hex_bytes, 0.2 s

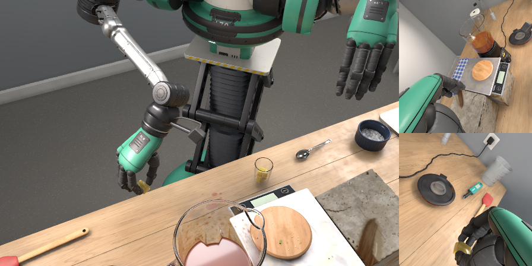R -127 688 494, 0 100 -1, -75 -1 -66, 14, tips 15 33 124, 21 62 126, 4 62 125, -12 57 122, -28 59 109. L 274 428 564, 0 100 0, 35 0 94, 96, tips 15 12 123, 21 -106 124, 4 -106 125, -13 -107 122, -28 -104 102. Camera 822, 0 73 69, 100 0 0

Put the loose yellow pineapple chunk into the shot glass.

8DA5FA7AD8087F2679FFF800800800800800800800800800800800800800800800800800800800800800000800800800800800800800800800800800800800800800
